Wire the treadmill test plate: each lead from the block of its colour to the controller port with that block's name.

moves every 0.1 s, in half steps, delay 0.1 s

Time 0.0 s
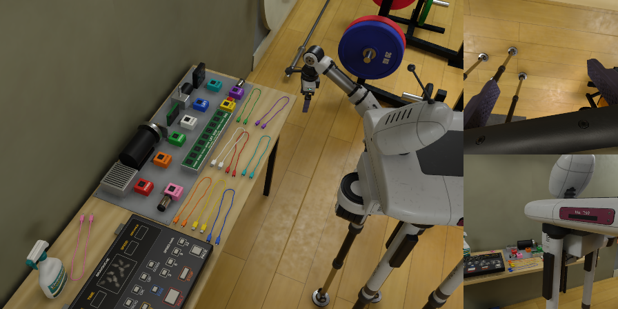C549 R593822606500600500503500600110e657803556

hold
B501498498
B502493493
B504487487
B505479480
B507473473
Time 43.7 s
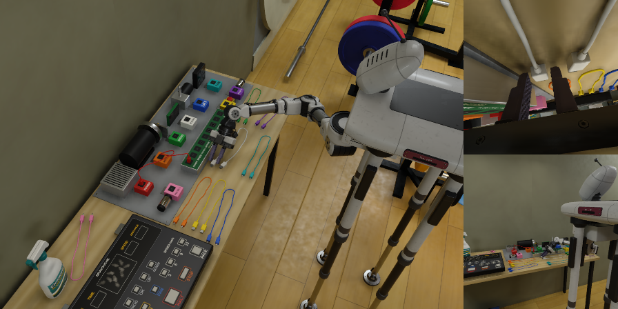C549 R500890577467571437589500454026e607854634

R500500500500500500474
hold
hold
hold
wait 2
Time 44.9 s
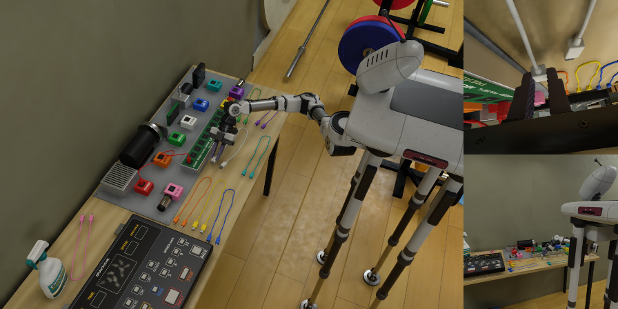C549 R501883578469573439590500456017e606852635

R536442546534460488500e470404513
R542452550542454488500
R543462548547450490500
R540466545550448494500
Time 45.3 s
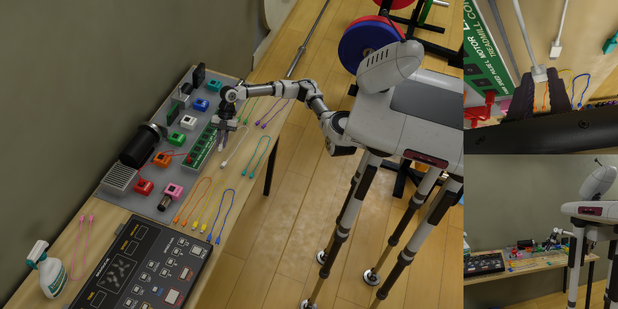C549 R508872586491588453598501482018e601834638

R536472544550446500500
R531474543551446504500e490426495
R527478544550448508500e508430498
R522478546549448513500
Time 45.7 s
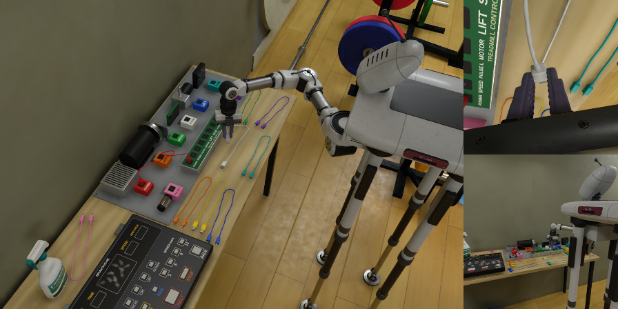C549 R515866595503599486598500520017e597819637

R512482549547448518500
R502482551544446523500
R493486554541448528500
R484490553540448530500e560484512
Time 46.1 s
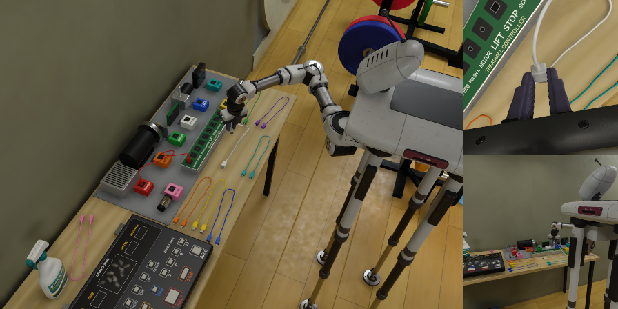C549 R517862605489598517584500554017e602809637

R476494553537448535500e566498512
R468498553533448536500e573514514
R460506555528450538500e577536515
R456514556523454537500e572552512
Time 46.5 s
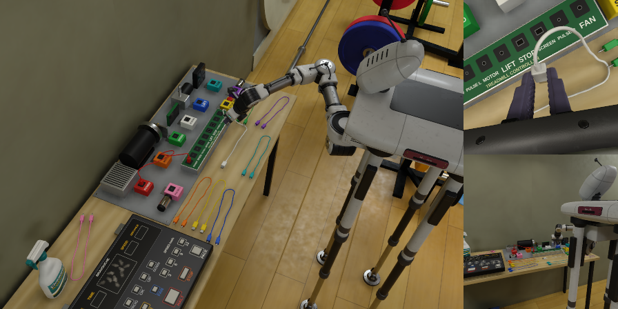C549 R512861616458585531559500581017e615808640

R451526554518464532500e550556508
R449536548511474524500
R450546535
R457546525501496504500
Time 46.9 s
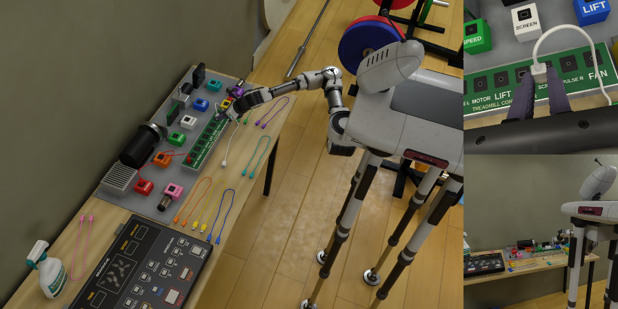C549 R503867626436572528539499592017e625818641

R474530510
R490514503
hold
hold
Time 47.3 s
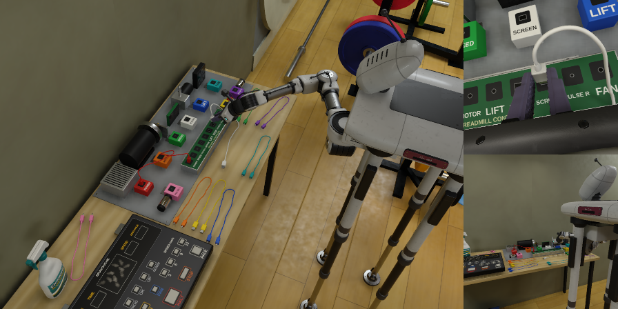C549 R498872628435571527538499592017e621824641

hold
R500508500
R500516500
R500520500
R500520500
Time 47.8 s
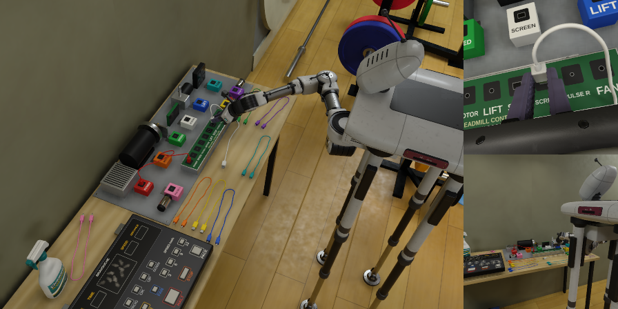C549 R498874628436571527538499592017e621825641

R500518500
R500514500
R502512499498500501500e504500501
Re504498501
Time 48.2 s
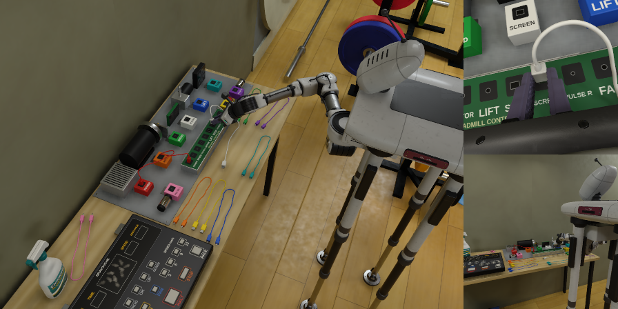C549 R498877628435570528538499592017e621827641

hold
hold
hold
R500514500499500496500
R500524500498500494500
